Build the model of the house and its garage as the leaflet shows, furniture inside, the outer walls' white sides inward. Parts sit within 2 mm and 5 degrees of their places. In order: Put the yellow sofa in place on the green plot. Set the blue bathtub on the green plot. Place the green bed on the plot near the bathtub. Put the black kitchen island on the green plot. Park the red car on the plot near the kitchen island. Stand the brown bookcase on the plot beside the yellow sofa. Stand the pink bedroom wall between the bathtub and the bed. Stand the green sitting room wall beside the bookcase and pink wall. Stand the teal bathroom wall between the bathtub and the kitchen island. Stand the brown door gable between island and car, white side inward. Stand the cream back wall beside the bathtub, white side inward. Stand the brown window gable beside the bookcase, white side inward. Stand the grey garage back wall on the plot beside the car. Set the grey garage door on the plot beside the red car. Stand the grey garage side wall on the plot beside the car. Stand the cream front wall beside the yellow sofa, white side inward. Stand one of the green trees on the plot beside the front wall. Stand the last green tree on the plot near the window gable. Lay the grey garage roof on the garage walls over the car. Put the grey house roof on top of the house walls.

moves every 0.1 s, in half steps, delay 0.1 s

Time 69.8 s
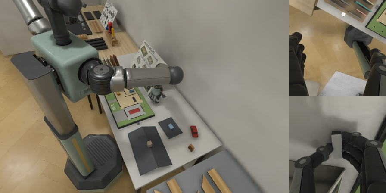C547 R537748474505600502421506439013t500483645i523515646m500514647r477514647e542633413 L385643554500600500574500433126t500576645i523426647m500426647r477426647e326562507

R424468496499510503500
R396474497498514504500
R377480497496516505500e488504538
R375488496498516504500e483508548
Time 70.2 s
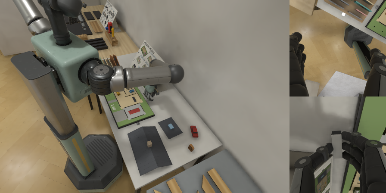C547 R522741474504600502417504445013t500483645i523515646m500514647r477514647e541631414 L385643554500600501574500433126t500576645i523426647m500426647r477426647e325562507

R381496495498516504500e481512549
R407506495498512504500
R441512497499508503500
R472512496499504503500
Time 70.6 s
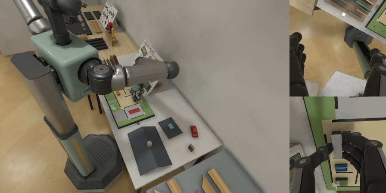C547 R497740473502600500411502454013t500483645i523515646m500514647r477514647e537634424 L385643554500600500574500433126t500576645i523426647m500426647r477426647e326562507

R493506497
hold
R501500497
hold
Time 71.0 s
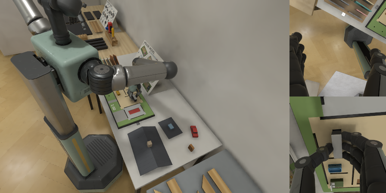C547 R494742473501600500410500456013t500483645i523515646m500514647r477514647e536636426 L385643554500600500574500433126t500576645i523426647m500426647r477426647e326562507

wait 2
R498498497
R498502497501498497500
R499506498
R499510498
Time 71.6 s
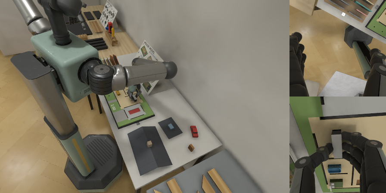C547 R493743473502600500411501455013t500483645i523515646m500514647r477514647e536636426 L385643554500600500574500433126t500576645i523426647m500426647r477426647e326562507

R501510497
R501508497
R501506497
hold
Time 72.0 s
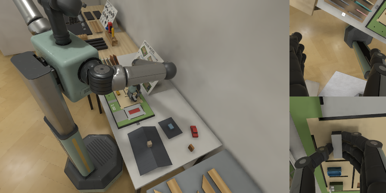C547 R493745473502600500411501455013t500483645i523515646m500514647r477514647e536637426 L385643554500600500574500433126t500576645i523426647m500426647r477426647e326562507

hold
Rt500508498i500496499m500495499r500496499
R501498497t500501500i500499500m500499500r500499500
Rt500499500i500501500m500501500r500501500
hold
Rt500499500i500501500m500501500r500501500
Ri500501500m500501500r500501500
R499496498t500496500i500504500m500504500r500504500
R499490498t500491500i500508500m500509500r500508500
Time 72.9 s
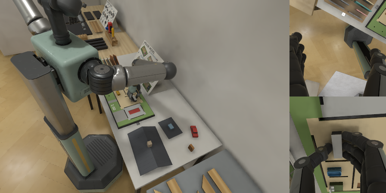C547 R493745473502600500411501455017t500481645i523516647m500516647r477516647e536638426 L385643554500600500574500433126t500576645i523426647m500426647r477426647e326562507

R501476497t500489500i500510500m500511500r500511500
R506466494500502500500t500488500i500512500m500512500r500512500
R526464481500504500500t500488500i500512500m500512500r500512500
R550470464500506500500t500489500i500511500m500511500r500511500
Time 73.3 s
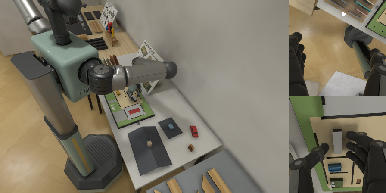C547 R494741473502600500410501456037t500472645i523526647m500526647r477526647e537635425 L385643554500600500574500433126t500576645i523426647m500426647r477426647e326562507

R577476449500508500500t500493499m500507499
R591484438501510502500e529472404
R597488437501512502500e523476401
R599492436500512500500t500499500
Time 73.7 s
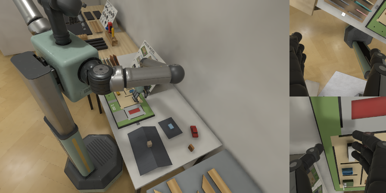C547 R509735463501600500408501461056t500462645i523536647m500536647r477536647e543629408 L385643554500600500574500433126t500576645i523426647m500426647r477426647e325562507

R600494433499512498500
R599496436500512500500
R599498436500512500500
R599500436499510498500e496492437
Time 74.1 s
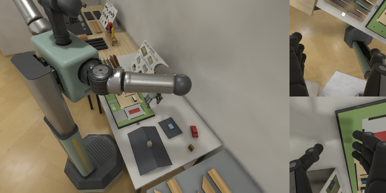C547 R531734449501600500405501470057t500461645i523536647m500537646r477536647e545627387 L385643554500600500574500433126t500576645i523426647m500426647r477426647e326562507

R599500436499510498500e494494445
R599500436500512500500e492496450
R599502436500512500500
R599504436500512500500
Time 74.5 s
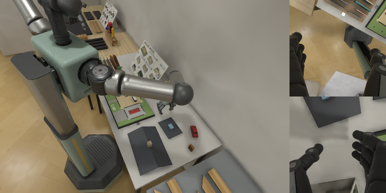C547 R553734435500600499402500478058t500461645i523536647m500537646r477536647e544626373 L385643554500600500574500433126t500576645i523426647m500426647r477426647e326562507

R597506437500512500500
R597506437499512498500
R597506437499512498500
R597508437499512498500e505506516
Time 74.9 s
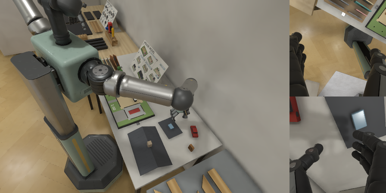C547 R575736421500600499401500487058t500461645i523536647m500537646r477536647e543627367 L385643554500600501574500433126t500576645i523426647m500426647r477426647e326562507

R590510441501510497500e508506524
R584510445501510497500
R565514457500508500500
R541514472500504500500
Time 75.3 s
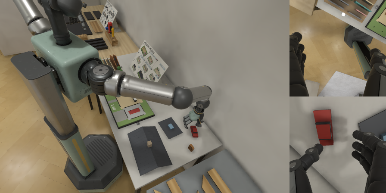C547 R596738408500600499400500496058t500461645i523536647m500537646r477536647e543629371 L385643554500600501574500433126t500576645i523426647m500426647r477426647e326562507

R519508486499502498500
R504504495
hold
R497498499
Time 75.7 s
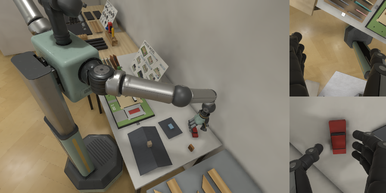C547 R602741405499600499400499498058t500461645i523536647m500537646r477536647e544632376 L385643554500600501574500433126t500576645i523426647m500426647r477426647e325562507

hold
hold
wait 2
R496496500
hold
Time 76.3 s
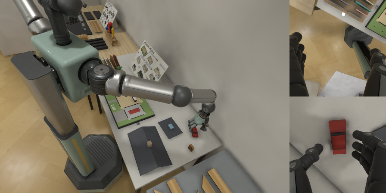C547 R602741405500600499400500498058t500461645i523536647m500537646r477536647e544632376 L385643554500600501574500433126t500576645i523426647m500426647r477426647e326562507

R496498500
hold
hold
R497508499t500502500i500498500m500498500r500498500
R497520499t500505500i500495500m500495500r500494500
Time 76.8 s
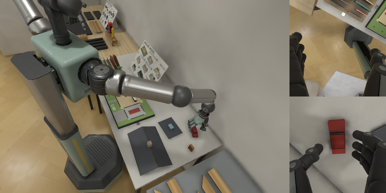C547 R602741405500600499400500498058t500461645i523536647m500537646r477536647e544631376 L385643554500600501574500433126t500576645i523426647m500426647r477426647e326562507

R497530499t500509500i500491500m500491500r500491500
R497532499t500511500i500489500m500489500r500489500
R498526501t500512500i500488500m500488500r500488500
R498516501t500512500i500488500m500488500r500488500
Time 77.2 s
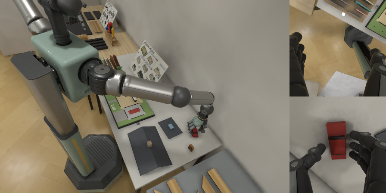C547 R602747405500600499400500498044t500468645i523529647m500529647r477529647e544635378 L385643554500600501574500433126t500576645i523426647m500426647r477426647e326562507

R499506498499502498500t500507500i500494500m500495500r500494500
Rt500503499i500499499m500499499r500498499
Rt500508497i500497498m500497498r500496497
Rt500513495i500494497m500495498r500493497
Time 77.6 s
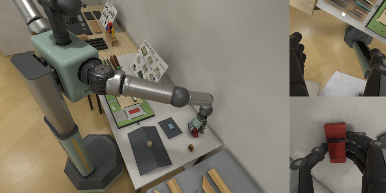C547 R602749405500600498400500499032t500473646i523523648m500523647r477523648e544637379 L385643554500600501574500433126t500576645i523426647m500426647r477426647e326562507

Rt500514496i500493498m500494499
R497496499t500513496i500492498m500493498r500492498
R493480500
R486464504500502500500
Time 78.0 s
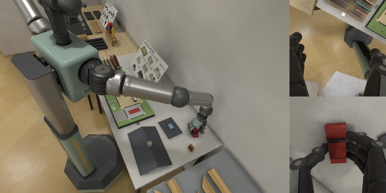C547 R602750405500600498400500498031t500474645i523523646m500523646r477523647e544637379 L385643554500600501574500433126t500576645i523426647m500426647r477426647e326562507

R460460516500512500500
R427466527501522502500
R399472535501530502500e488478444
R385478542501534502500e490484454
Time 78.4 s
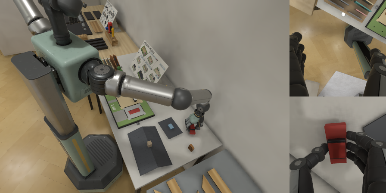C547 R593743408500600499400500507031t500474645i523523646m500523646r477523647e543631370 L385643554500600501574500433126t500576645i523426647m500426647r477426647e326562507

R379484545501536502500
R379490545501538502500
R378492543501538502500
R377494544501538502500
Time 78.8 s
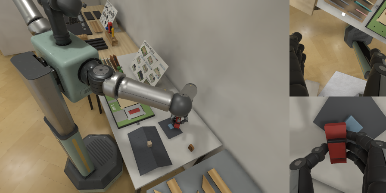C547 R568739418500600499406500534031t500474645i523523646m500523646r477523647e541629361 L385643554500600501574500433126t500576645i523426647m500426647r477426647e326562507

R378496543502536503500e505502516
R378498543502536503500
R380500542501538502500
R377502542501538502500
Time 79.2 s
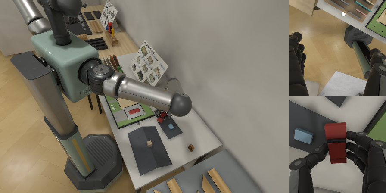C547 R541738427499600501419499558031t500474645i523523646m500523646r477523647e541630363 L385643554500600501574500433126t500576645i523426647m500426647r477426647e326562507

R377502542501538502500
R377504542501538502500e516518578
R382506541501536502500e511524592
R390508539501534502500e506528596
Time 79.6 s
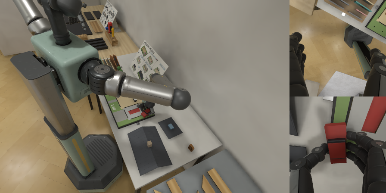C547 R515739437499600502438498579031t500474645i523523646m500523646r477523647e544635377 L385643554500600501574500433126t500576645i523426647m500426647r477426647e326562507

R414512528502526503500e498524577
R440514517501518502500e496522557
R474510507501510502500
R491504501
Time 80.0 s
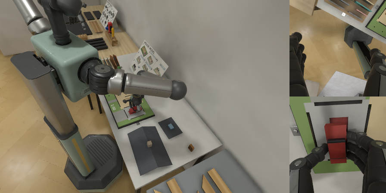C547 R496742443499600503455497589031t500474645i523523646m500523646r477523647e544640394 L385643555500600500574500433126t500576645i523426647m500426647r477426647e326562507

R501500497
R501500497
hold
hold
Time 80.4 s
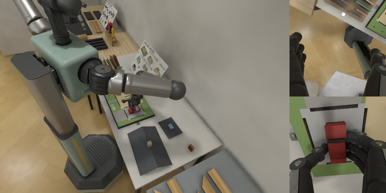C547 R495743444498600503456496590031t500474645i523523646m500523646r477523647e544641395 L385643554500600501574500433126t500576645i523426647m500426647r477426647e326562507

hold
hold
R501498497
R502500496
R501500497
